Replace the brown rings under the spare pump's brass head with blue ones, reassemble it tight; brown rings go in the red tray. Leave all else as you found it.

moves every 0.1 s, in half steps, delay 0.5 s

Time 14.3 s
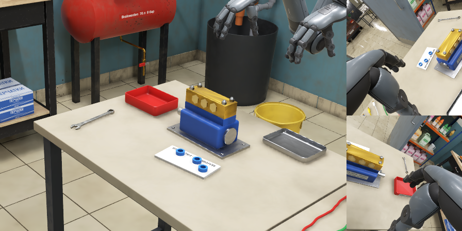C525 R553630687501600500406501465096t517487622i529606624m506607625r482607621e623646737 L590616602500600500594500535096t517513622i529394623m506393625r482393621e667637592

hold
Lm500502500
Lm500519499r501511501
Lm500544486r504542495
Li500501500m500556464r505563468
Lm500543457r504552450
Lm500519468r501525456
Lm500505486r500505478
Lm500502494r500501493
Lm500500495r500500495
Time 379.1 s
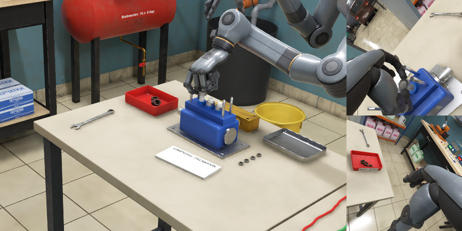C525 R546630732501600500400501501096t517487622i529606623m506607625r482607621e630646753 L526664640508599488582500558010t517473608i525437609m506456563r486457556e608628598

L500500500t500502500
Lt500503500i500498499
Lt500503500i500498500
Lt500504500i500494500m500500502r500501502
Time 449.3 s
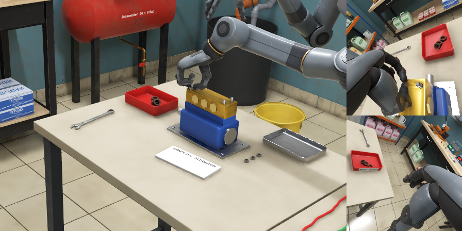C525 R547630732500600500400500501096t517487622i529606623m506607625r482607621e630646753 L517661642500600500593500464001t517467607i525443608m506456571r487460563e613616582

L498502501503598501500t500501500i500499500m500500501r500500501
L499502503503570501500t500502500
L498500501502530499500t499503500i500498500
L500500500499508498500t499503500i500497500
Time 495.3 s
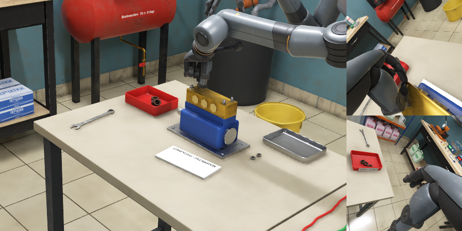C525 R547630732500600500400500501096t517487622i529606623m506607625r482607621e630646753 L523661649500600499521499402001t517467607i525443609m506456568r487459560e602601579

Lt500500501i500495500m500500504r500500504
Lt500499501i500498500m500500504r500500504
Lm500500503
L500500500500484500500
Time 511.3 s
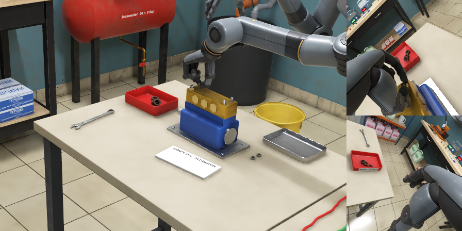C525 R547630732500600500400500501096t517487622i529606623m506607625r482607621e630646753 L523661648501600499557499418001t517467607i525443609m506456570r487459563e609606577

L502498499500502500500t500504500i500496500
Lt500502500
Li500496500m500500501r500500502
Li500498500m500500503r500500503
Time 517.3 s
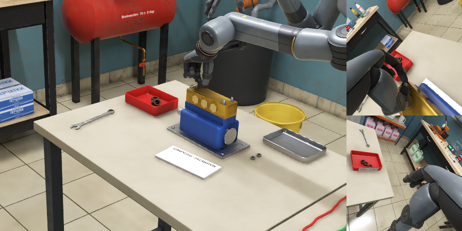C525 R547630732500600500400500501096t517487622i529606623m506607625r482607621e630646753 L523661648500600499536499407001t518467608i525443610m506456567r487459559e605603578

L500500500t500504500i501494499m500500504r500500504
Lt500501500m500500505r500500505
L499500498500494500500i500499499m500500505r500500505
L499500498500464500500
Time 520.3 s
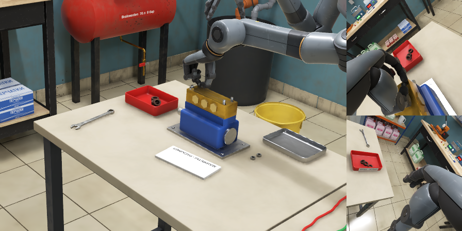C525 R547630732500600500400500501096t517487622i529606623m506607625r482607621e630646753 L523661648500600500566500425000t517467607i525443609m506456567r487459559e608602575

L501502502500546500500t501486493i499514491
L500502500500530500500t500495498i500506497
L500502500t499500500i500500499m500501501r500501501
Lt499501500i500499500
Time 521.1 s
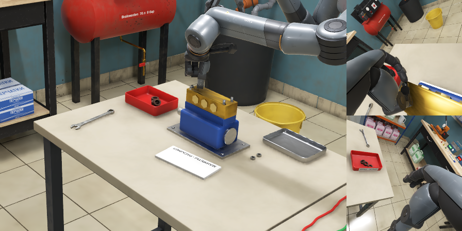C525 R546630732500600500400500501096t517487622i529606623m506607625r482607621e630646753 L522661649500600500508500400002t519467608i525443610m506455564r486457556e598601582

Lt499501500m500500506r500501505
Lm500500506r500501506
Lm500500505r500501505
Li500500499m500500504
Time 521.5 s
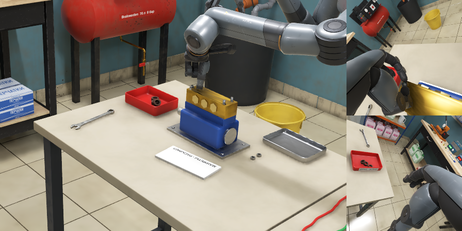C525 R546630732501600500400501501096t517487622i529606623m506607625r482607621e630646753 L522661648500600500507500400004t519469608i525441610m506456565r487458557e598601582

Lr500500502
hold
Lr500500501
L502496499t499501500i500499500
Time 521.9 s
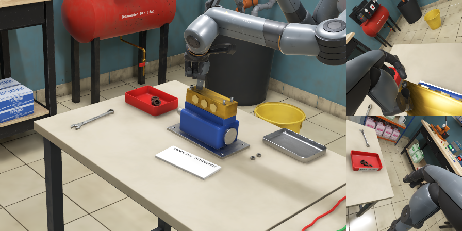C525 R546630732501600500400501501096t517487622i529606623m506607625r482607621e630646753 L522661648500600500507500400009t518472608i526436610m506457570r487459562e598601583

L508480490500496500500
L519464474500486500500
L546472444500468500500
L571488417500454500500
L584496403500448500500
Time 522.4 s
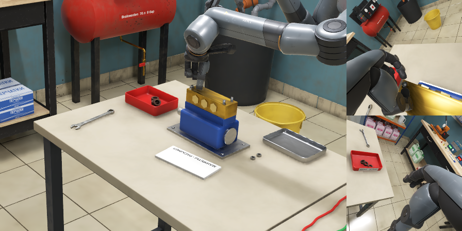C525 R546630732501600500400501501096t517487622i529606623m506607625r482607621e630646753 L522661649500600500507500400009t518471608i526436609m506457574r487460566e598601583

L584498403500448500500
L581508406499448498500
L577522411501448497500
L565552426502456499500
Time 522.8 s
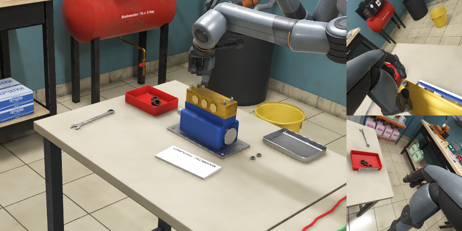C525 R546630732501600500400501501096t517487622i529606623m506607625r482607621e630646753 L527656643500600500519500402010t517472608i526435609m506457574r487460567e606597575

L550584440500466500500
L538608454499476498500
L527614467500482500500
L519602477500488500500
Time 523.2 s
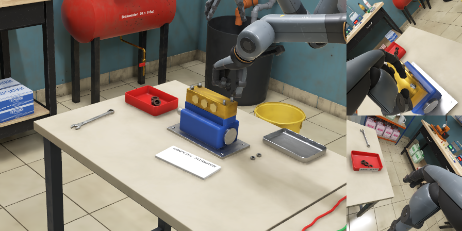C525 R547630731501600500400501501096t517487622i529606623m506607625r482607621e630646753 L545656621499600499556500417010t517472608i526435609m506457574r487460567e631579561

L514582485498492501500
L505554492498496501500
L502534499
L498516501
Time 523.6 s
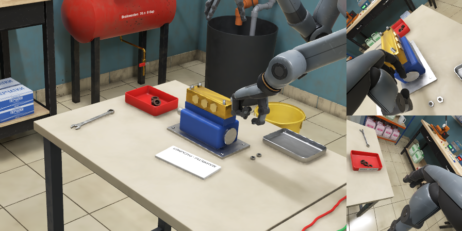C525 R547630732501600500400501501096t517487622i529606623m506607625r482607621e630646753 L557672608500600500576500435010t517472608i526435609m506457574r487460567e640573560

hold
hold
hold
L502502503500504500500
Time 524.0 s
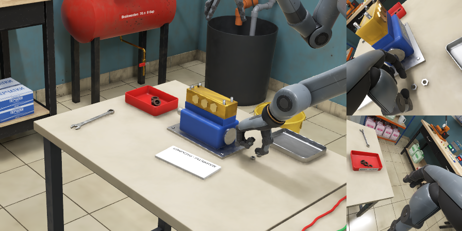C525 R546630732501600500400501501096t517487622i529606623m506607625r482607621e630646753 L560689604500600500580500440010t517472608i526435609m506457574r487460567e643588560

L503504505500508500500
L504508507500512500500
L506510506500512500500
L505510504500508500500
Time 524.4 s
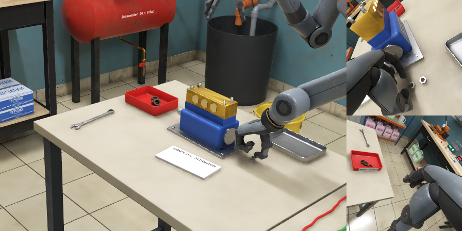C525 R546630732501600500400501501096t517487622i529606623m506607625r482607621e630646753 L560692604500600500580500440010t517472608i526435609m506457574r487460567e643590561

L502510503
L501506502
hold
hold
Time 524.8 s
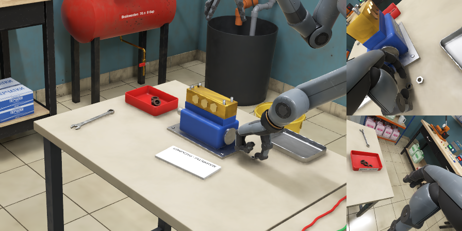C525 R546630732501600500400501501096t517487622i529606623m506607625r482607621e630646753 L561694605500600500576500435010t517472608i526435609m506457574r487460567e641589561

L500502500
L500506500
L500508500
L500508500
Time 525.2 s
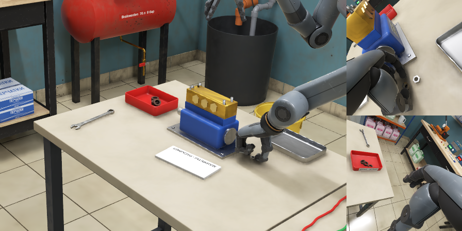C525 R546630732501600500400501501096t517487622i529606623m506607625r482607621e630646753 L561695606500600500574500433010t517472608i526435609m506457574r487460567e640590561

L500500500
hold
hold
hold
Lt501500500
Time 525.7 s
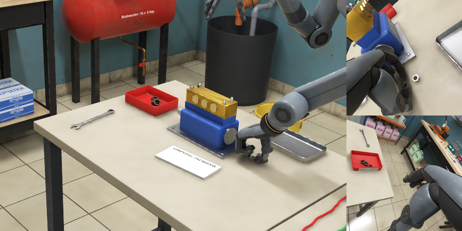C525 R546630732501600500400501501096t517487622i529606623m506607625r482607621e630646753 L561697605500600500574500433010t517472608i526435609m506457574r487460567e640591561

hold
hold
hold
L498500501501502502500
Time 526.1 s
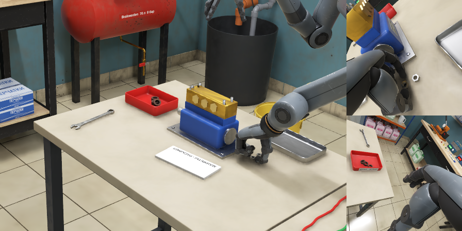C525 R546630732501600500400501501096t517487622i529606623m506607625r482607621e630646753 L561697605500600500574500433010t517472607i526435609m506457574r487460567e640590561

Lt500495500i500505500
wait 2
Li500505500
hold
Li500505500
Lt500501499i500500499
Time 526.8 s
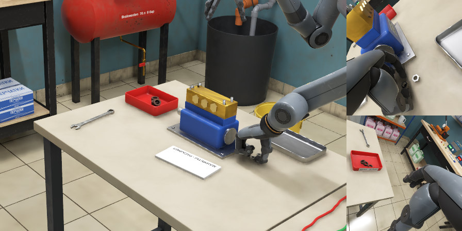C525 R546630732501600500400501501096t517487622i529606623m506607625r482607621e630646753 L561697606499600500573500432009t518472607i526436609m506457574r487460567e639590561

Lt500498498i500502498m500500498r500499498
Lt500497498i500502498m500500497r500500497
Lt500495499i499504499
L501496502m500500497r500500497
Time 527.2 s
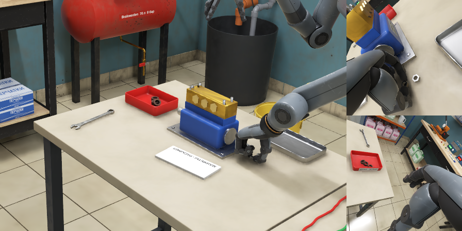C525 R546630732501600500400501501096t517487622i529606623m506607625r482607621e630646753 L561697606499600500574500432002t518468608i525442609m506457574r487460567e639590561

L501492502m500500497r500500497
L500488500t501496499i500505498m500500497r500500497
L500486500m500500497r500500497
L500484500t501495499m500500497r500500497
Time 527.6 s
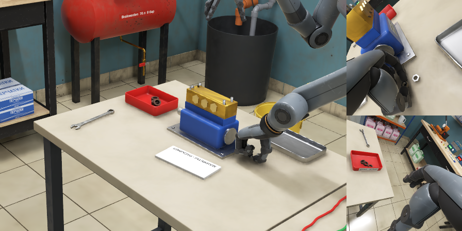C525 R546630732501600500400501501096t517487622i529606623m506607625r482607621e630646753 L561697605500600500574500432002t517468606i525443608m506456573r487460565e639590561

L500482500
L500484500t501495498m500500497r500499498
hold
hold
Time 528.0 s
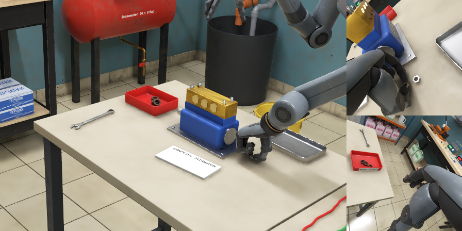C525 R546630732501600500400501501096t517487622i529606623m506607625r482607621e630646753 L561695606499600500573500432001t517467607i525443609m506456569r487460561e640589561

L500496500t501495498i499505497m500499499r500499499
L498474501500498500500
L495446503500492500500
L485420507500482500500
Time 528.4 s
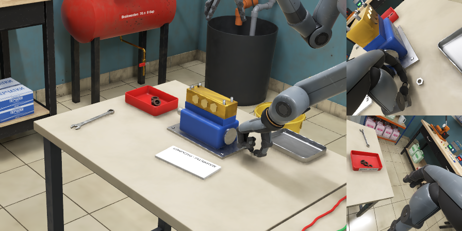C525 R546630732501600500400501501096t517487622i529606623m506607625r482607621e630646753 L561692606499600500574500432000t517467608i525443609m506456566r487460558e640586560

L477402512500472500500
L466396518499460498500
L460404522499450498500
L453420523500444500500
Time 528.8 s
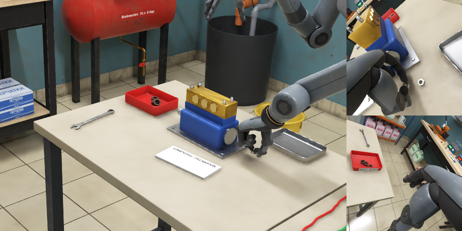C525 R546630732501600500400501501096t517487622i529606623m506607625r482607621e630646753 L561689606499600500574500433001t517467608i525443609m506456564r487458557e640584560

L451436523501440502500
L449454524500440500500
L450470526500440500500
L458486523500450500500
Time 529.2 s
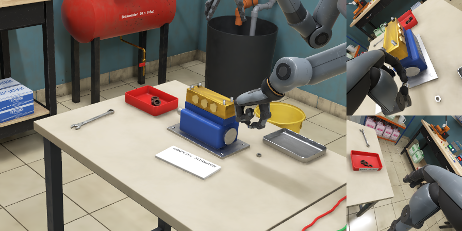C525 R547630732501600500400501501096t517487622i529606623m506607625r482607621e630646753 L556669608500600500586500449001t517467608i525443609m506455564r487458557e644575560

L468500517498460501500
L481510511498476501500
L492516507500488500500
hold
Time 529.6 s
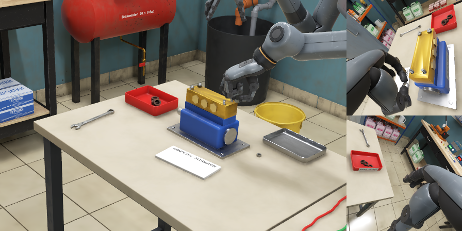C525 R547630732501600500400501501096t517487622i529606623m506607625r482607621e630646753 L546655613500600500600500490001t517467608i525443609m506455564r487458557e643587560

hold
hold
hold
L500502500504500500500
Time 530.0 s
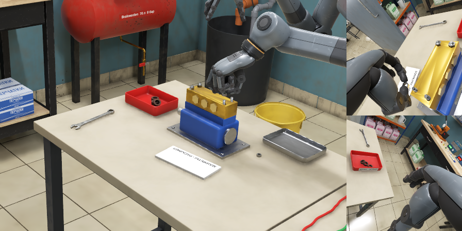C525 R546630732501600500400501501096t517487622i529606623m506607625r482607621e630646753 L538654617499600500598501521001t517467608i525443609m506455564r487458557e635603565

L503502501509500499500
L504504500514500501500
L505504501519500500500
L504504502516500500500
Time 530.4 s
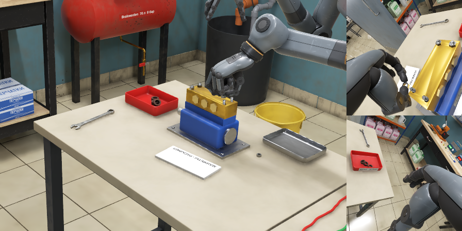C525 R546630732501600500400501501096t517487622i529606623m506607625r482607621e630646753 L538655618500600500598500522001t517467608i525443609m506455564r487458557e634604566

L502506503512500500500
L501506502
hold
L500500500
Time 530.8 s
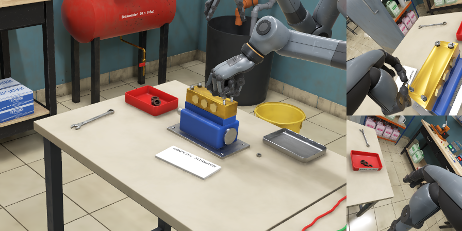C525 R546630732501600500400501501096t517487622i529606623m506607625r482607621e630646753 L539656618500600506598499522001t517467608i525443609m506455564r487458557e636603566

hold
hold
L500502500
L500504500
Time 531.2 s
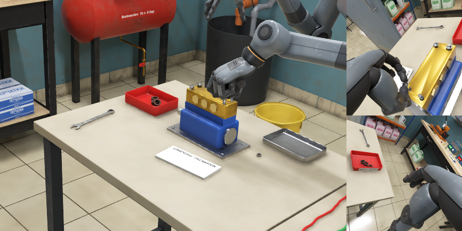C525 R546630732501600500400501501096t517487622i529606623m506607625r482607621e630646753 L539657619500599515598497522001t517467608i525443609m506455564r487458557e639603565

L500504500
L501504502
L501504502
L500504500
L500504500
L500504500
L500506500
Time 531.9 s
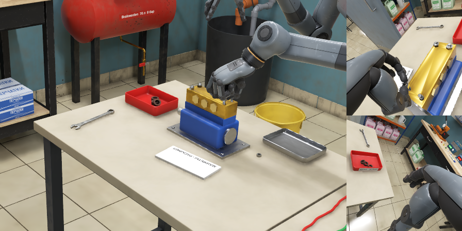C525 R546630732501600500400501501096t517487622i529606623m506607625r482607621e630646753 L539658618500599515598497522001t517467608i525443609m506455564r487458557e639604565

hold
L500504500
L500500500
hold
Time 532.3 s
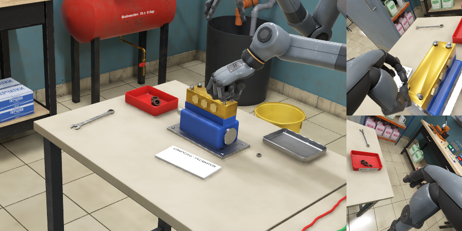C525 R546630732501600500400501501096t517487622i529606623m506607625r482607621e630646753 L539659619500599515598497522001t517467608i525443609m506455564r487458557e639604565

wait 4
L498500501500534500500
L497502502502570499500
L497502502502584499500
L497502502500586500500
L497502499500582500500
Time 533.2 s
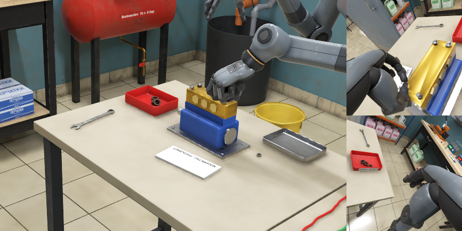C525 R546630732501600500400501501096t517487622i529606623m506607625r482607621e630646753 L539659619500599515598497522001t517467608i525444609m506455564r487458557e639605566

L497502499502582499500
L497502502502584499500
L498500504503586501500
L498500504503586501500
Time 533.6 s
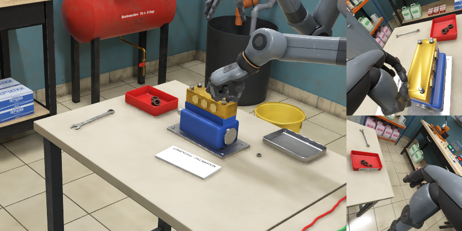C525 R547630732500600500400500501096t517487622i529606623m506607625r482607621e630646753 L539659619507599514598496481001t517467608i525443609m506455564r487458557e636594562

L498500504501586502500
L498500504500586500500
L499500503500582500500t501496499r500499499
L498500501502554499500t501499499i500502499r500499500
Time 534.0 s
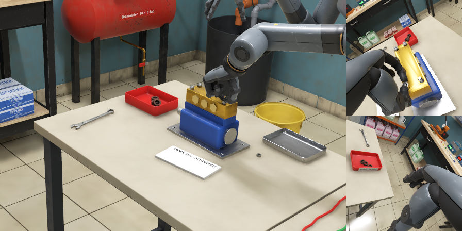C525 R547630732500600500400500501096t517487622i529606623m506607625r482607621e630646753 L538659619514599507569496428001t518467608i525443609m506455564r487458557e627590563

L498500501499520498500t500501500i500499500r500501500
Lr500501501
L502500499500502500500t499503500i500498500
Li500497500
